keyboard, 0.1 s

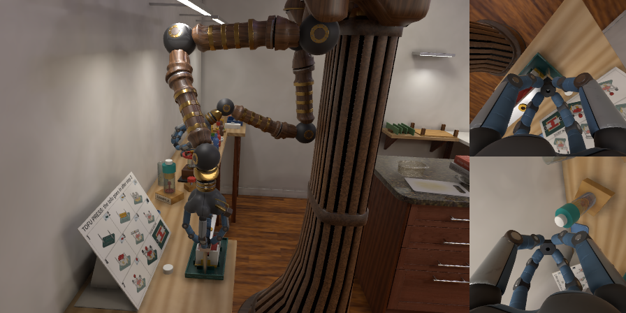R -248 470 1508, -77 62 -14, 39 28 -87, 28, tips 0 -23 178, 24 0 178, 0 25 178, -24 0 177. L -70 613 946, 0 100 0, -7 0 -100, 31, tips 0 26 178, 25 0 178, 1 -24 178, -25 0 178. Base. Camera 1659, 1 33 95, 100 -4 0

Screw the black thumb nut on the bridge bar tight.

R> x15 L> x16 index 1 0 1
